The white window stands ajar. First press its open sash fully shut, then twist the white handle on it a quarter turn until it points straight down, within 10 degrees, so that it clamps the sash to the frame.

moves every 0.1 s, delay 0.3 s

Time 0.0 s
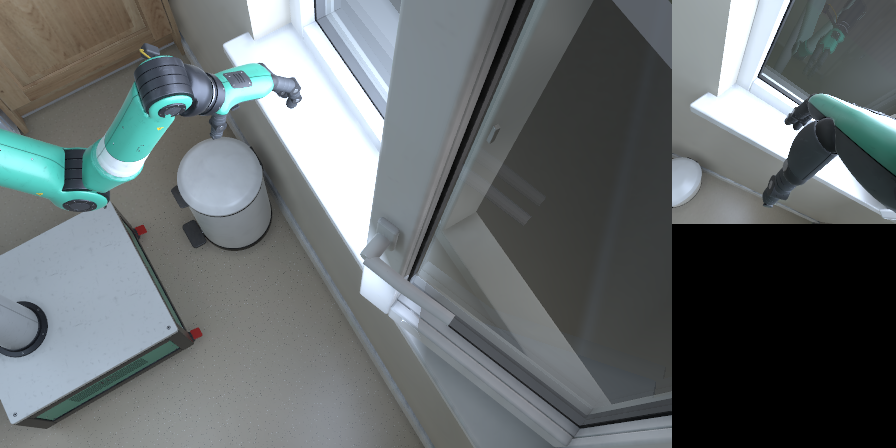C571 R465783399500600500586500551119t521486652i530630654m506630655

hold
R503496496t500504501i500495501m500495500
R509490490502500499500
R516483483503499498500t500504501i500494501m500495500
R521478476504499497500t500506500i500495500m500495500
R524473470504499497500t500506500i500496500m500495500
R525470467504499497500t500505500i500497500m500495500
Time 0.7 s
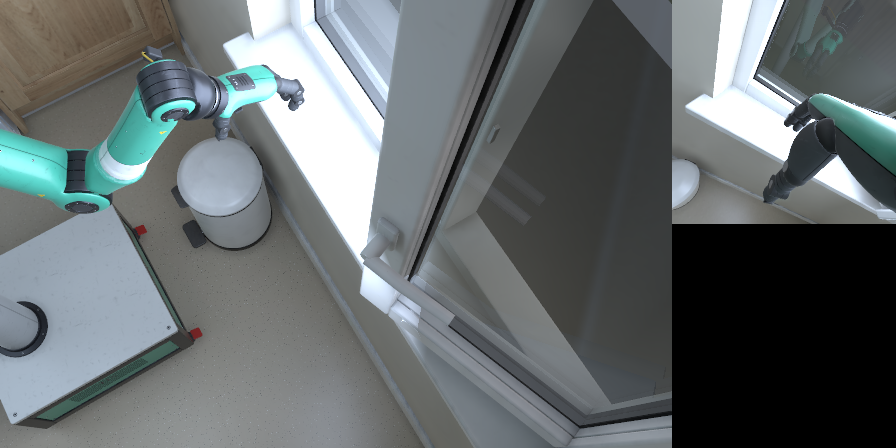C571 R468780396501600502586498551115t522490653i530624655m506626654

R525469466504498497500t500505500i500496500m500495500
R524468464504498497500t500506500m500495500
R522466464504498497500i500496500m500495500
R519466464504498497500t500505500i500496500m500495500
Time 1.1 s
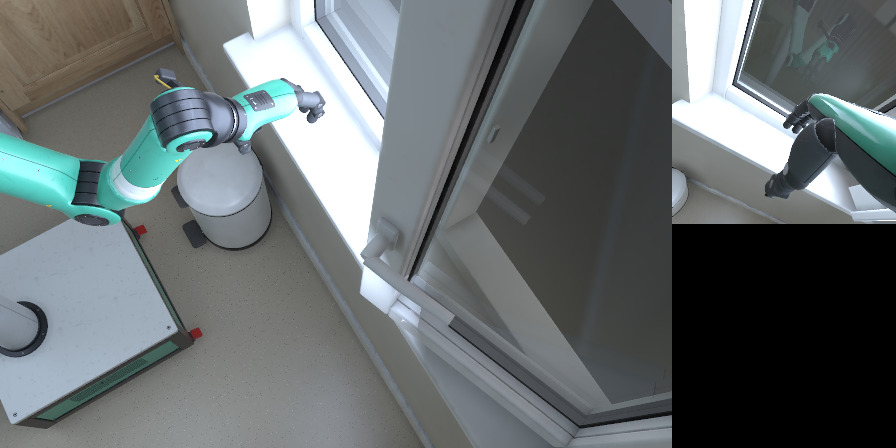C571 R478768383505600508585492553103t522497653i530619655m506620654

R516465464504498498500t500505500m500495500
R513463464505498498500t500505500i500496500m500495500
R510462464505498497500t500505500i500496500m500495500
R506462463504498497500t500505500m500495500
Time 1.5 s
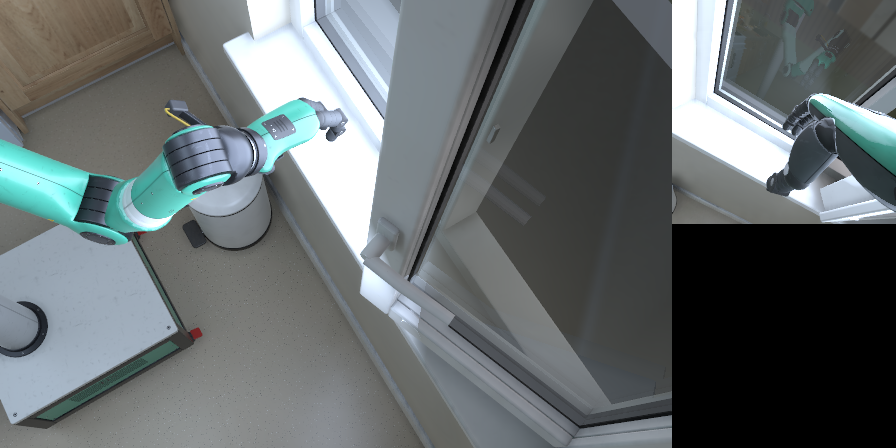C571 R488753367508599514582485555090t522504653i530614655m506613654

R503461464504498497500t500505500i500496500m500495500
R500461464504498496500t500504500i500496500m500495500
R497461464504497496500t500504500i500496500m500495500
R494461464504497496500t500504500i500496500m500495500
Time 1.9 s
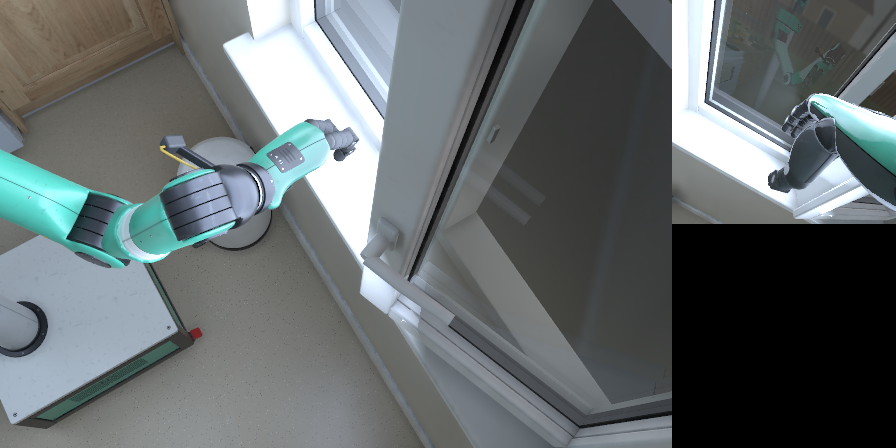C571 R491736352511597521579478557079t522510653i530609655m506607654

R492462464504498495500t500504500i500496500m500495500
R491462465504498494500t500504500i500496500m500495500
R492462464503498493500t500504500i500495500m500495500
R493462463503499492500t500504500i500495500m500495500
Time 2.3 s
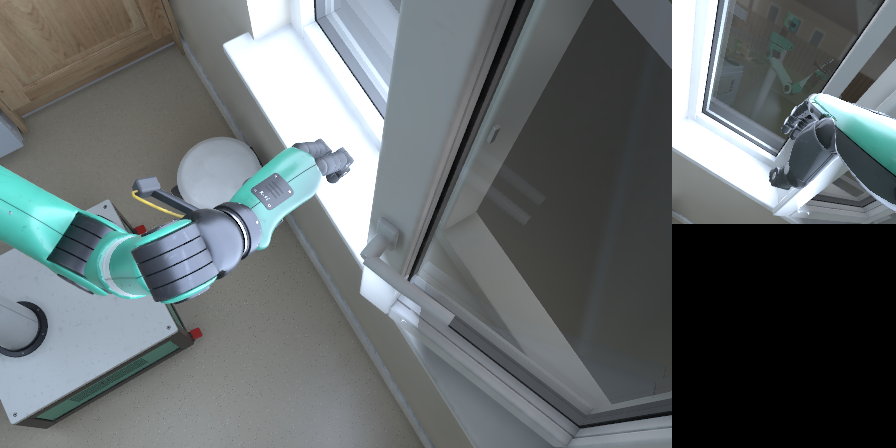C571 R490719336516595528575470559068t522515653i530604655m506601655

R499463464504500491500t500503500i500495500m500495500
R507464466504502490500t500504500i500495500m500495500
R517467468503504490500i500495500m500495500
R527470472503506490500t500504500i500494500m500495500
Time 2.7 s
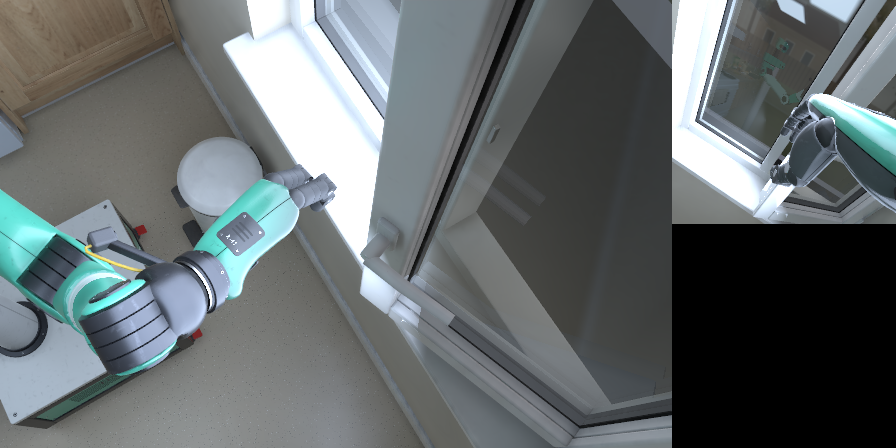C571 R487702320526591533570459558057t522519653i530598655m506595654

R533477478503507491500t500504500i500494500m500495500
R533484484502507493500t500504500i500494500m500495500
R528490489501506494500t500504500i500494500m500495500
R522494493500505496500t500504500i500494500m500495500
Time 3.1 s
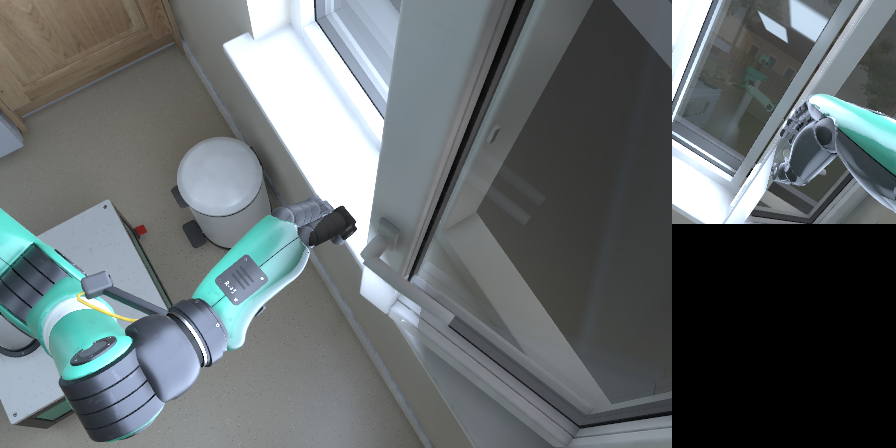C571 R496687307541584536566446552047t522523653i529591655m506588654

R514498497500504498500t500504500i500494500m500495500
R506499500t500504500i500494500m500495500
Rt500505500i500494500m500495500
Rt499505500i500494500m500495500
